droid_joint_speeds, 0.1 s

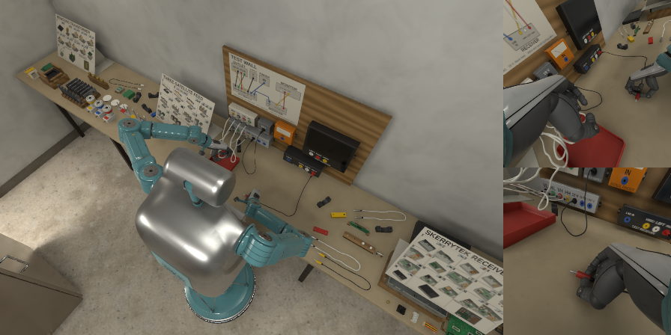R joints 43 24 -92 101 -4 -57 111, 381 27 -4, 1 45 -89, 100 -2 0, 0, tips 18 35 106, 19 56 107, 6 43 69. L joints 85 70 -99 122 74 -37 28, 413 204 183, -14 -22 -97, -85 53 0, 10, tips 17 -29 106, 17 -66 108, 7 -44 74. Torso joints 366. Base. Camera -203 -376 1418, 45 29 -84, 55 -83 1

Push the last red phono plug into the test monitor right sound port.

[0.02, 0.02, 0.01, 0.07, 0.03, -0.05, -0.02, 1.00, 0.000, 0.000, 0.000, 0.000, 0.000, 0.000, 0.000, 0.000, -0.011, 0.00, 0.00, 0.00, 0.00, 0.00, 0.00, 0.00, 0.89, 0.000, 0.000, 0.000, 0.000, 0.000, 0.000, 0.000, 0.000, 0.000, 0.000, 0.000, 0.000, 0.00]
